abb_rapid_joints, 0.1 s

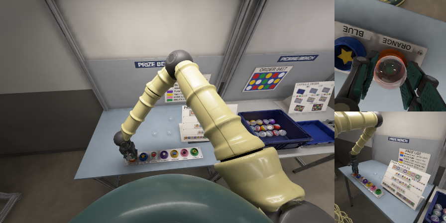R joints 105 -6 46 110 91 43 -65, 494 178 48, 0 -1 -100, 8 100 -1, 46. Torso joints 837. Base. Camera 130 -14 827, 69 -12 -71, -17 -99 0
MoveAbsJ [104.8,-6.3,46.2,110.1,90.6,43.0,-65.4], vmax, fine, tool0;
g_MoveTo 46.3;
Set_torso [837.2];
Set_base [0.0,0.0,0.0];

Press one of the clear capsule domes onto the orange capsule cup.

MoveAbsJ [104.7,-6.5,45.9,109.9,90.6,42.6,-65.4], vmax, fine, tool0;
g_MoveTo 58.4;
Set_base [0.1,0.1,0.0];
